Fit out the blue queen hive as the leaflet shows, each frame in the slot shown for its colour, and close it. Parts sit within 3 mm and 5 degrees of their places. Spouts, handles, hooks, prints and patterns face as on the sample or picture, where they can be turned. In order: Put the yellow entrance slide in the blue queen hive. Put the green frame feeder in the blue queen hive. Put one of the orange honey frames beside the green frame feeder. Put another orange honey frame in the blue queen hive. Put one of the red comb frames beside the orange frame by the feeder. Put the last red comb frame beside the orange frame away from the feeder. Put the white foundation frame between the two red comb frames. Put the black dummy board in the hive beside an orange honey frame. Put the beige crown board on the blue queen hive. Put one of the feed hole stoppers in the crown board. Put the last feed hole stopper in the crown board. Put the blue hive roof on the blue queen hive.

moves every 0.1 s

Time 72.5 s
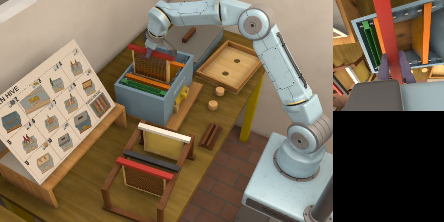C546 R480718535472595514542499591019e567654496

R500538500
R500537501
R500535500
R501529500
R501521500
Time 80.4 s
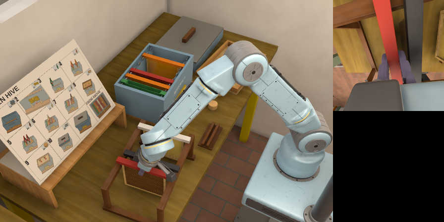C546 R477750423472595512536499593019e550651442

R499472501
R499463500
R500453500
R500449499
R500446499
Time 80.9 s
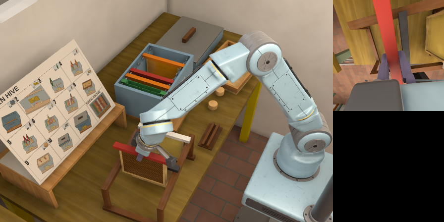C546 R477731423472595512536499593019e559645444

R500448501
R500454506
R500464512
R501477524
R502488537
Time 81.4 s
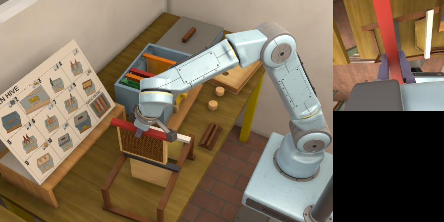C546 R477706429471595512536499593019e567640447

R503495547500501500500e510495521
R504499551
R504500553
R504500552500501500500
R504500554
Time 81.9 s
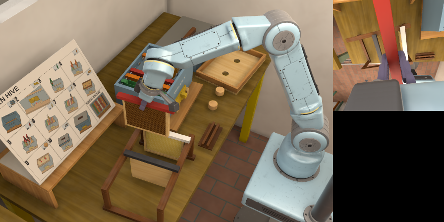C546 R479705457472595512537499593019e572637458

R505500554
R504500554500501500500
R504500553
R504500553
R504500553501501500500
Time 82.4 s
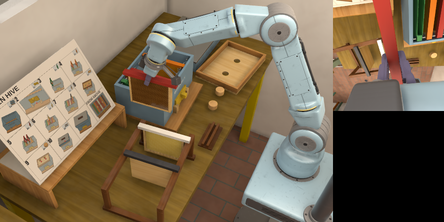C546 R482705486472595512538499592019e574638468

R504500554
R504500553500501500500
R505500553
R504500553500501500500
R504500553
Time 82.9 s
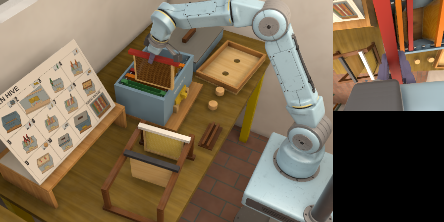C546 R484705516473595513540499592019e573642480

R504500553
R504500552500501500500
R504500552
R504501547
R504500539501501501500
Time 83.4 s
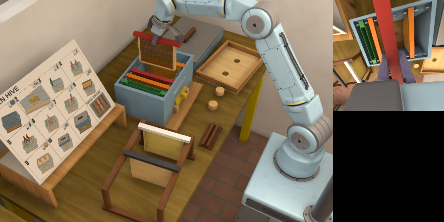C546 R487706544473595513541499591019e569651494

R502500527
R501500518
R500500509
hold
hold
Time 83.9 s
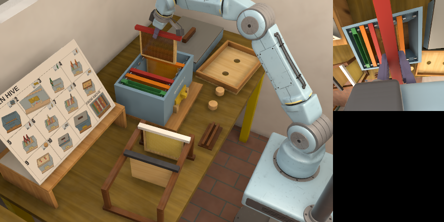C546 R487706553472595514541498591019e568655499

hold
R502505499499500500500
R503512499e504501505
R503521500499501500500e504502506
R502528500
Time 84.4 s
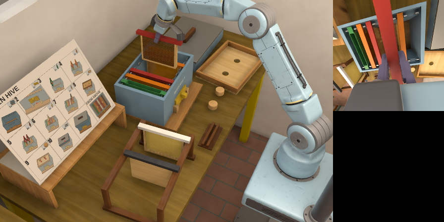C546 R488713553472595513542500591019e569656500

R501534499
R501537499
R500538500
R500538500
R500536499
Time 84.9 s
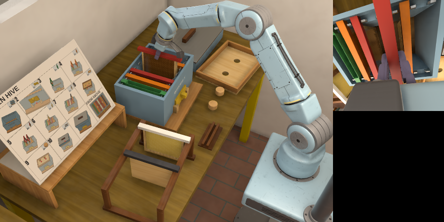C546 R488731553472595513542500591019e568659504

R501530499
R501521500
R500513500
R500505500
hold
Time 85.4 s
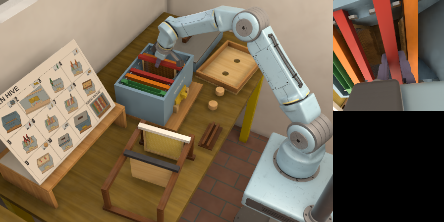C546 R489742552472595513542500591019e566662506

R500500500
hold
hold
R500502500
R500504500
R500505500
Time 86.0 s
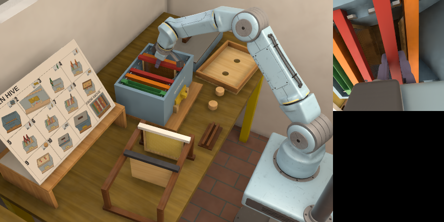C546 R488743553472595513542500591019e566662506

R500505500
R499505500
R499505500
R500505500
R501505500
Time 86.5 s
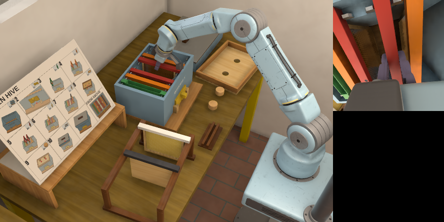C546 R488746552472595513542500591019e565664507

R500505500
R500503500
hold
hold
R500501500500500500510
R500501500500500500506
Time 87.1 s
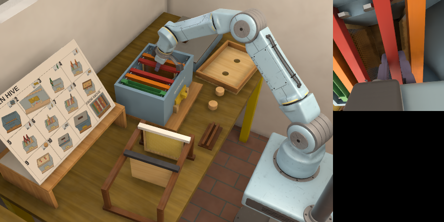C546 R488747552472595513542499591020e565664507

hold
hold
hold
hold
hold
R500494500
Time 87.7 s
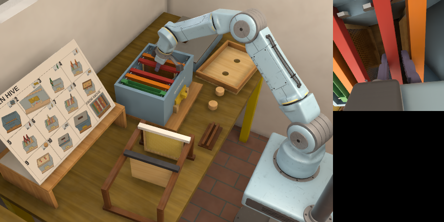C546 R488747552473595513542499591025e565664507

R499486499
R499476498
R500471496
R501473490500499500500
R501478481
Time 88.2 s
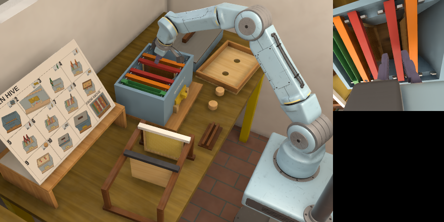C546 R488734549472595513541499591026e567659503

R502487468
R504494457499499500500
R504497452
R504497451500499499500
R504497449
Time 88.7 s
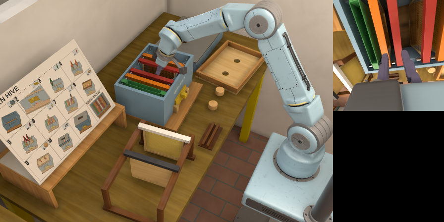C546 R490731525472595513540500592026e571648490

R504498450500499499500
R504498450e507486477
R504497450500498500503
R504497450
R504498450
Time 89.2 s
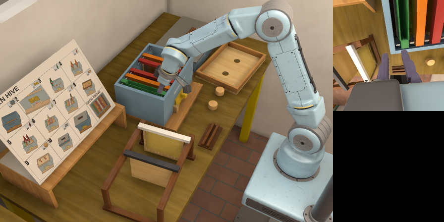C546 R492730497472595512538499592026e574640476

R504498450499499499500
R504498450
R504497451500499499500
R504497451500498500500
R504498457
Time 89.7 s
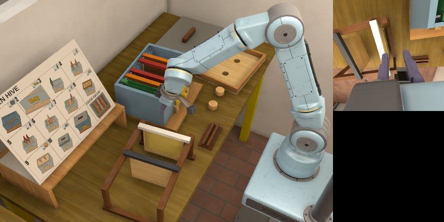C546 R494728473473596511536500593029e577636463

R503499464
R502499475
R501499484
R500500493
hold
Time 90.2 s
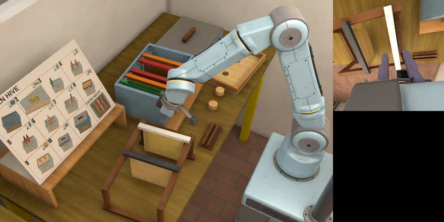C546 R495728460472596511536500593029e577635458

hold
hold
R500506500
R499515501500499499500
R498526501
R497533501
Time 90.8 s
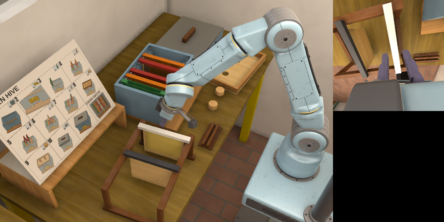C546 R494734460473596510535500594029e573637458

R497536501
R497535501
R498527501
R499516501500500500492
R501507502
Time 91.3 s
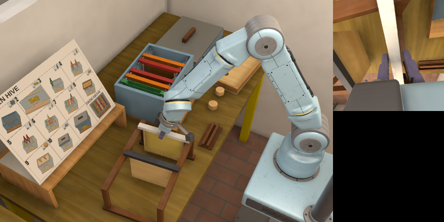C546 R493750461473596510535500594027e563643458

R501502504
hold
hold
hold
R500500500500500500495
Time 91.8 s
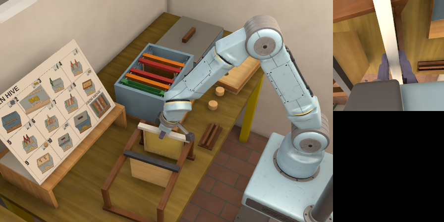C546 R493751462473596510535500594021e563643459

hold
hold
R500500500500500500504
hold
hold
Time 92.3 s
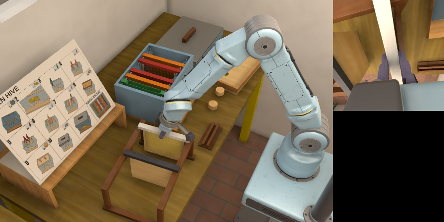C546 R493751462473596510535500594019e563643459

R500493501
R500484501
R500472501
R500462500
R500454500
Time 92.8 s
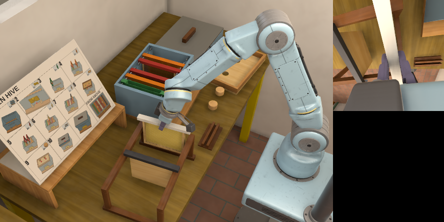C546 R494737462473596510535500594019e570639459

R499448500
R499447500
R499448500
R499455505
R499464512500501500500
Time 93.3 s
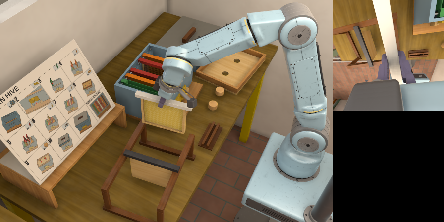C546 R493710464473596510535500594019e582633458

R497476525
R495487537
R494496546500501500500
R493500551
R493501553500501500500
